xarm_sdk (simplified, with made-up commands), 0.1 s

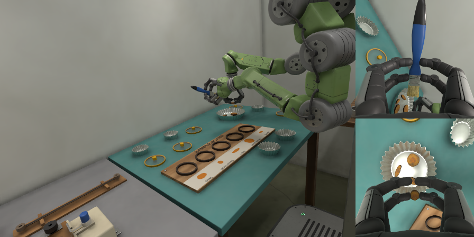R 516 -85 93, 9 -10 -99, -88 -48 -3, 3, tips 18 -12 128, 18 8 126, -18 16 129, -18 -16 129. L 511 140 205, 96 4 -28, 27 -44 86, 11, tips 18 15 130, 18 -12 130, -18 -18 130, -18 18 130. Base. Camera -169 890 413, 75 -59 -30, -65 -74 -15
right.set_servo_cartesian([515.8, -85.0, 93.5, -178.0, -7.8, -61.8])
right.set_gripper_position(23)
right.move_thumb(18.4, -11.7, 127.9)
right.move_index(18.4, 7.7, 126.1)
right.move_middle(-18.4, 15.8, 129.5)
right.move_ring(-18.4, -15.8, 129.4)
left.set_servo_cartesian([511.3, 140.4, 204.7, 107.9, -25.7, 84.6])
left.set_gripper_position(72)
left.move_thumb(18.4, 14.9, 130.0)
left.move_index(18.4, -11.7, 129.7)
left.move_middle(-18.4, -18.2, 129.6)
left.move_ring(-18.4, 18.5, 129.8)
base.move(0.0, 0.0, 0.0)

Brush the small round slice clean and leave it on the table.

right.set_servo_cartesian([489.3, -72.8, 122.1, -179.4, -1.3, -78.9])
right.set_gripper_position(22)
right.move_thumb(18.4, -11.5, 127.8)
right.move_index(18.4, 8.2, 126.1)
right.move_middle(-18.4, 7.1, 125.7)
right.move_ring(-18.4, -7.2, 125.6)
left.set_servo_cartesian([508.8, 111.5, 203.7, 106.2, -25.4, 84.6])
left.set_gripper_position(0)
left.move_thumb(18.4, 11.7, 128.7)
left.move_index(18.4, -1.0, 122.8)
left.move_middle(-18.4, -10.4, 125.9)
left.move_ring(-18.4, 9.9, 126.1)
base.move(-0.1, 0.1, 0.0)
